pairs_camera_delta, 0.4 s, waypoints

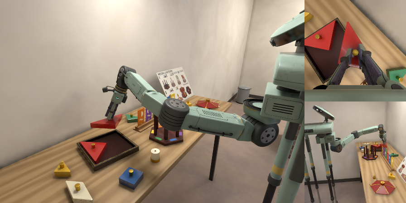R -228 75 921, -42 87 26, -12 -33 94, 16. Base. Camera 517, 0 -94 -34

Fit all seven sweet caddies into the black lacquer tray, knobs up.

position x=-36 y=+31 z=-57 rotation rx=-0.1 ry=-0.5 rz=-0.3 grip=-6 | base forward=+0 left=+0 turn_left=+0.0
